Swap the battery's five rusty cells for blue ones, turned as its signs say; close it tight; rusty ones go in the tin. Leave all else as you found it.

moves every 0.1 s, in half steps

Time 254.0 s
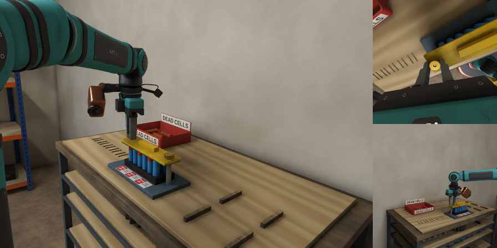C515 R463571450500600500548500412025

R500498500500572500500
R500498500500624500500
R498498499500644500493
R498498499500652500500
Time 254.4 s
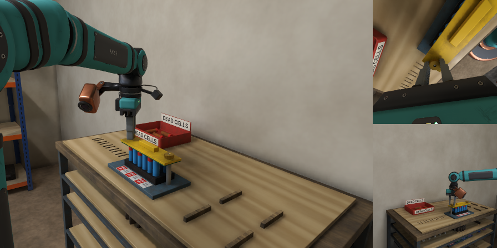C515 R463571450500600500491500400025

R498498499500654500504
R500498500502654501500
R500498500502654501500
R501498498502654501500
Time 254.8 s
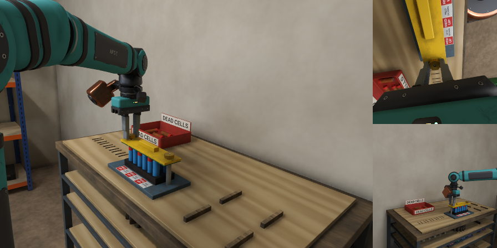C515 R463571450500600499422500438025

R501498498502654501500
R499498497502656501500
R498498499502656501500
R498498499500656500500
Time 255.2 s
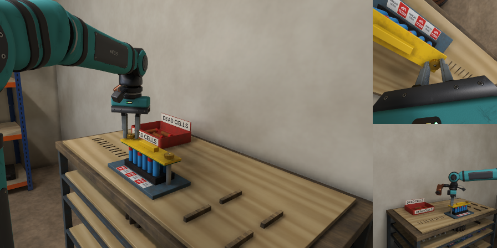C515 R463571450500600500401500514025

R498498499500654500500
R498498499500654500500
R501498498500654500500
R501498498500654500500
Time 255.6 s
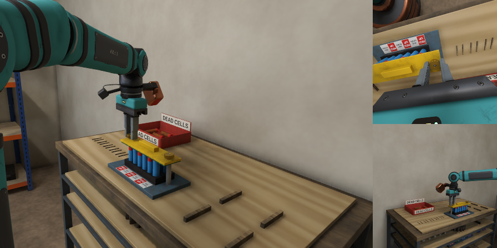C515 R463571450499600500442500582025

R501498498500654500500
R498498499500654500500
R498498499500654500500
R498498499498656499500
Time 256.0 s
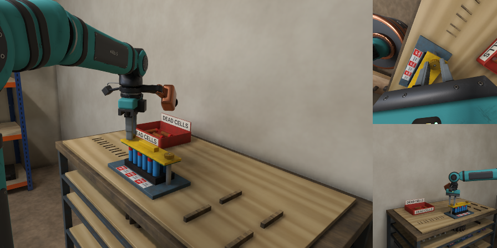C515 R463571450499600501520500598025

R498498499498656499500
R498498499498656499500
R498498499500654500500
R498498499500654500500
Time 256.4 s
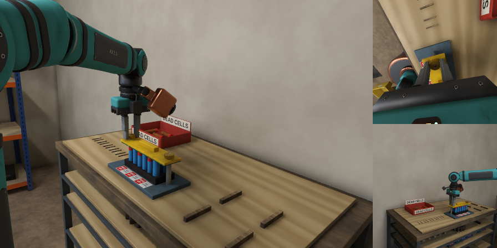C515 R463571450500600500585500553025

R498498499500640500500
R499498497499600502500
hold
R499498497499524502500
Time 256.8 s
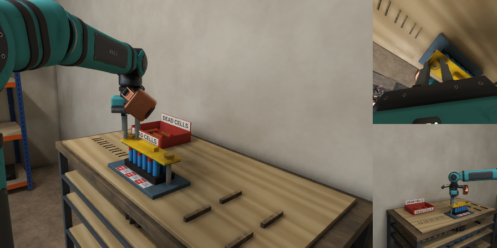C515 R463571450500600500600500503025

hold
hold
hold
hold
R498498499502454501510
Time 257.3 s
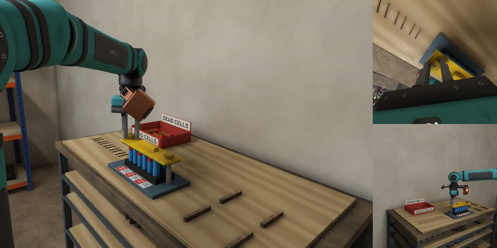C515 R463571450500600500600500501025

R498498499502410501500
R500498500502370501500
R501498498500354500500
R501498498501348498500
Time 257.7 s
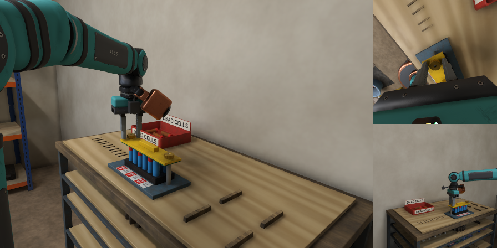C515 R463571450499600500585500552035

R501496498501346498500
R499496497503346499500
R499496497502346501500
R499498497502346501500
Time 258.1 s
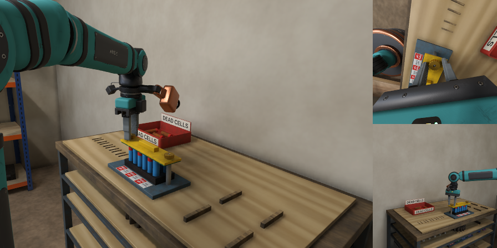C515 R463571450500600500521500598035

R501498498500346500500
R501498498501346498500
R501498498503346499500
R499498497502346501500
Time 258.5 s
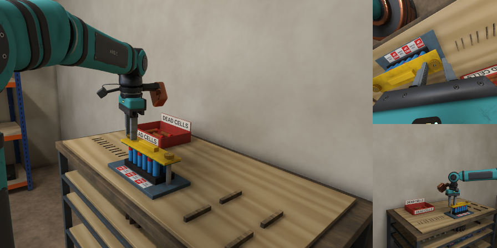C515 R463571450500600500443500582035

R499498497502346501500
R501498498500346500500
R501498498500346500500
R501498498500346500500
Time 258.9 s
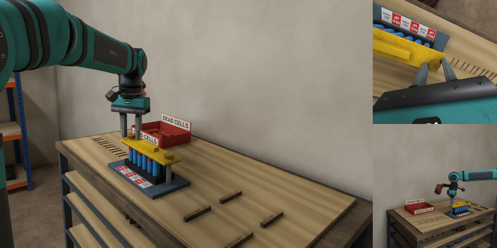C515 R463571450500600500401500516035

R501498498500346500500
R501498498500344500500
R501498498500344500500
R499498497500346500500
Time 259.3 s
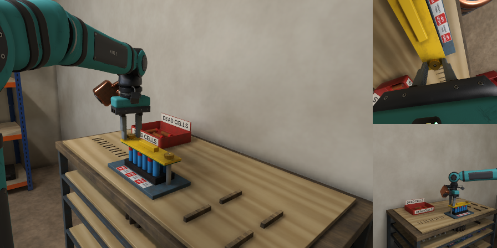C515 R463571450500600500421501439035

R499498497500346500500
R499498497500346500500
R501498498500346500500
R501498498498346499500
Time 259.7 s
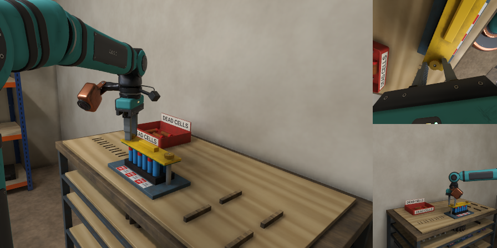C515 R463571450500600501490501400035

R501496498498346499485
R500496500498402499500
R498498499500490500500
R498498499500572500500
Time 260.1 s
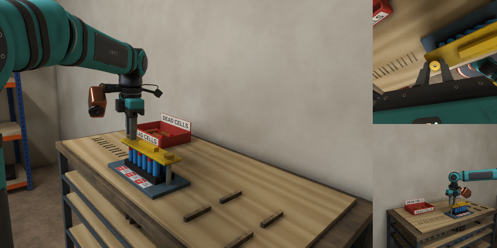C515 R463571450500600500547500412025

R498498499500624500500
R499498497500644500493
R500498500500652500504
R501498498500654500500
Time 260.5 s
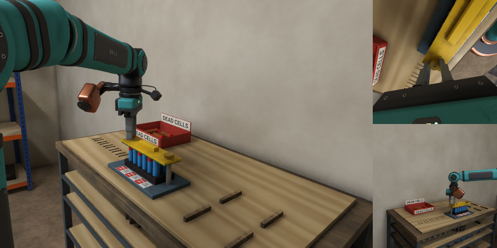C515 R463571450500600500481500402024

R501498498502654501500
R501498498502654501504
R499498497502654501500
R498498499502654501500
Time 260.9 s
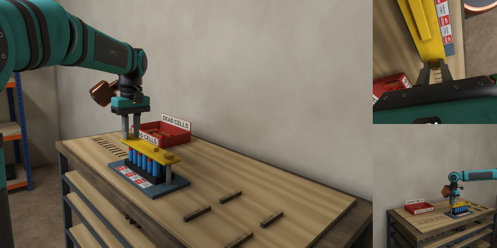C515 R463571450500600500416500446024

R498498499502656501500
R498498499502656501500
R499498497502656501500
R501498498502654501500
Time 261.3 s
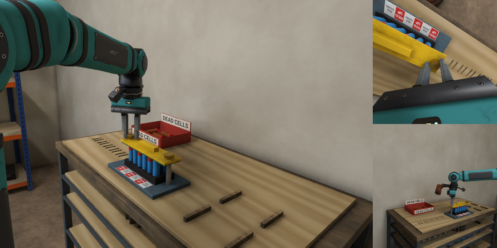C515 R463571450500600500403500525024

R501498498502654501500
R499498497500654500500
R498498499500654500500
R498498499500654500500
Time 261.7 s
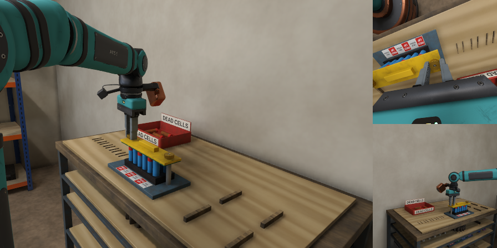C515 R463571450500600500451500587024

R498498499500654500500
R498498499500654500500
R498498499500656500500
R498498499500656500500
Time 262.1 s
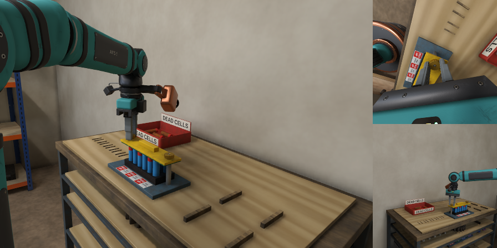C515 R463572450500600500530500595024

R498498499500654500500
R498498499500654500500
R498498499500654500500
R498498499500642500500
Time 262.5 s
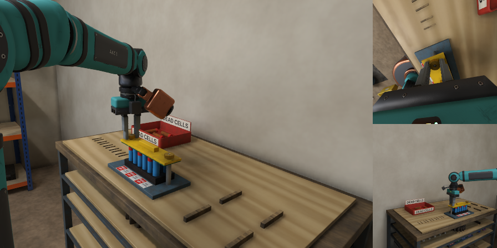C515 R463572450500600500590500544024

R498498499500600500500
R500498500500558500500
hold
hold
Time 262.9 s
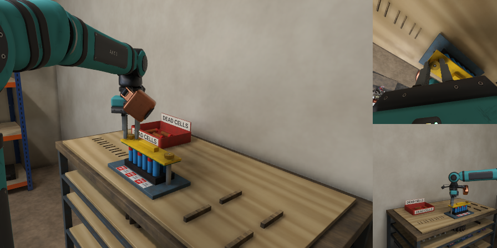C515 R463572450500600500600500502024

hold
hold
hold
R499498497500500500500
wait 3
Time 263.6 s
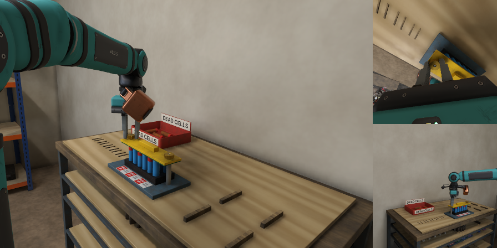C515 R463572450500600500600500500024

R501498498500458500511
R500498500500416500500
R500498500500378500500
R500498500502360501500
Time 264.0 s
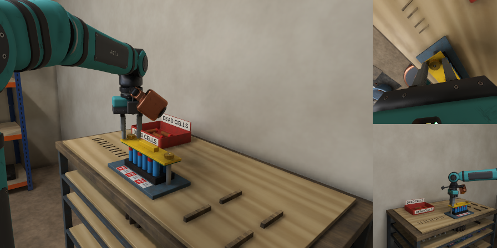C515 R463572450500600500592501540035

R499496497503352499500
R499496497503350499500
R499496497503348499500
R501498498501348498500
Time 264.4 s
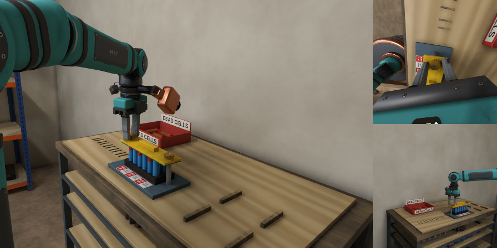C515 R463571450500600500536500593035

R501498498500348500500
R501498498500348500500
R499498497502348501500
R499498497502348501500
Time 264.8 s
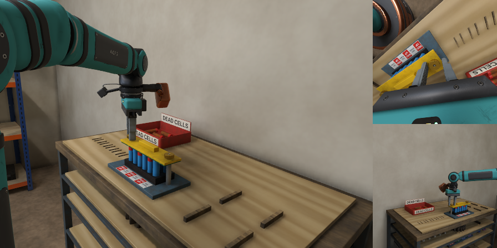C515 R463572450500600500458500591035

R499498497502348501500
R501498498502348501500
R501498498502346501500
R501498498502346501500
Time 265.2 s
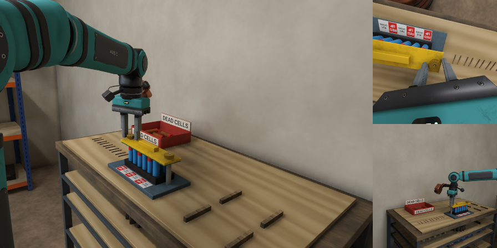C515 R463572450500600500405500533035

R501498498500346500500
R501498498500348500500
R501498498500348500500
R499498497500348500500
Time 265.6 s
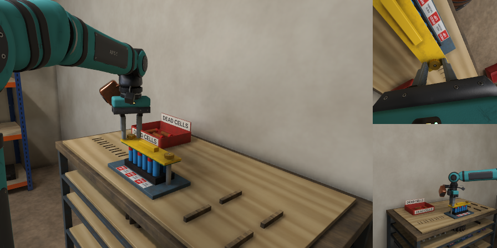C515 R463572450500600500411500454035

R499498497500348500500
R499498497500348500500
R501498498500348500500
R501496498500348500500
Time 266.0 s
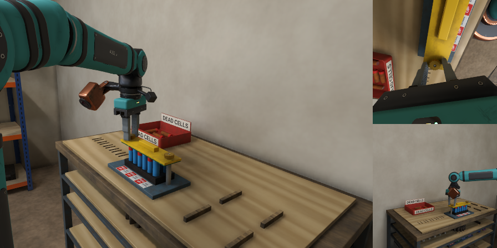C515 R463572450500600500471500404035

R501496498500348500500
R501498498500348500500
R501498498500346500500
R499498497500346500500
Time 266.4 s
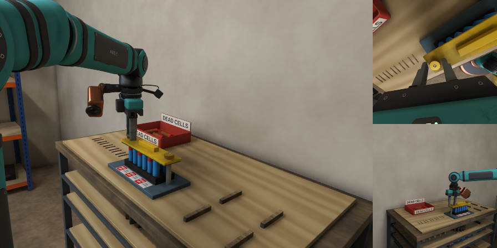C515 R463572450499600501549501413035

R499498497501346498500
R498498499501368498500
R500498500501410498500
hold
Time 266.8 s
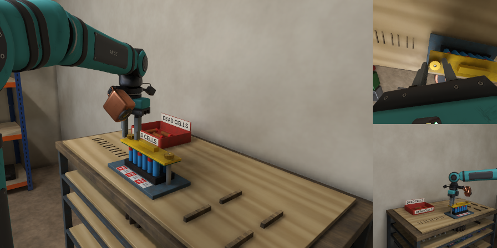C515 R463572450500600501592501460035

R501498498
hold
hold
hold
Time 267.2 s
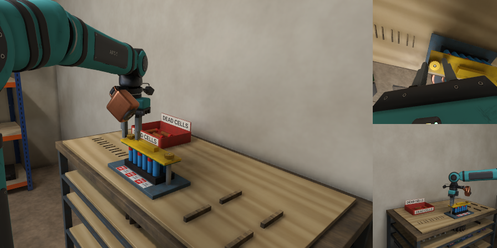C515 R463572450500600501594500465035

R499498497500544500479
R499498497500588500500
R499498497500624500500
R499498497500640500500
